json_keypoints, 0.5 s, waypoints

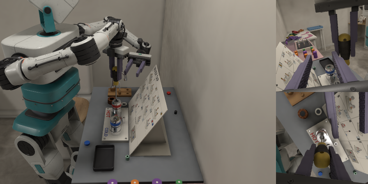R 321 139 257, 0 0 -100, 95 -32 0, 32. L 390 182 267, 0 -99 -13, -100 0 0, 52. Base. Camera 723 -858 840, -23 81 -53, 96 29 3
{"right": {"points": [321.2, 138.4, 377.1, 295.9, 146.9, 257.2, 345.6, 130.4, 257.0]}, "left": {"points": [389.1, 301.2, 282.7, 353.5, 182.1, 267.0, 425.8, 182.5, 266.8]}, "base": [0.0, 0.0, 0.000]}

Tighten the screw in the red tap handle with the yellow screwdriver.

{"right": {"points": [318.4, 137.6, 376.9, 311.8, 130.3, 256.9, 325.1, 145.2, 256.9]}, "left": {"points": [389.1, 301.1, 282.6, 353.4, 182.0, 266.9, 425.6, 182.3, 266.8]}, "base": [0.1, 0.0, 0.000]}
